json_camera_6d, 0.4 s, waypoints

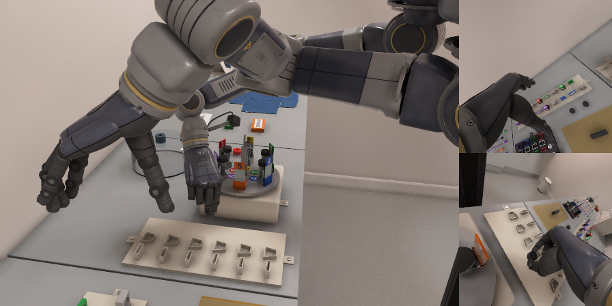R -45 123 945, -2 90 44, 33 42 -84, 9, tips 15 28 124, 16 61 126, 7 44 69, -10 40 61, -21 40 55. L -129 50 466, -1 90 44, 98 9 -16, 96, tips 15 12 123, 21 -106 124, 4 -106 125, -13 -107 122, -28 -104 102. Base. Camera 612, 1 -90 -44
{"right": {"position": [-0.045, 0.123, 0.945], "rotation": [0.945, -0.132, 0.300, 0.327, 0.424, -0.845], "gripper": 0.009, "thumb": [0.015, 0.028, 0.124], "index": [0.016, 0.061, 0.126], "middle": [0.007, 0.044, 0.069], "ring": [-0.010, 0.040, 0.061], "little": [-0.021, 0.040, 0.055]}, "left": {"position": [-0.129, 0.050, 0.466], "rotation": [0.182, -0.433, 0.883, 0.983, 0.090, -0.159], "gripper": 0.096, "thumb": [0.015, 0.012, 0.123], "index": [0.021, -0.106, 0.124], "middle": [0.004, -0.106, 0.125], "ring": [-0.013, -0.107, 0.122], "little": [-0.028, -0.104, 0.102]}, "base": [0.000, 0.000, 0.000]}

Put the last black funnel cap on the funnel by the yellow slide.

{"right": {"position": [-0.018, 0.022, 0.961], "rotation": [0.786, -0.264, 0.558, 0.618, 0.353, -0.703], "gripper": 0.000, "thumb": [0.016, 0.041, 0.121], "index": [0.017, 0.049, 0.122], "middle": [0.007, 0.044, 0.065], "ring": [-0.010, 0.041, 0.058], "little": [-0.021, 0.040, 0.053]}, "left": {"position": [-0.129, 0.050, 0.466], "rotation": [0.182, -0.433, 0.883, 0.983, 0.091, -0.159], "gripper": 0.096, "thumb": [0.015, 0.012, 0.123], "index": [0.021, -0.106, 0.124], "middle": [0.004, -0.106, 0.125], "ring": [-0.013, -0.107, 0.122], "little": [-0.028, -0.104, 0.102]}, "base": [0.000, 0.000, 0.000]}
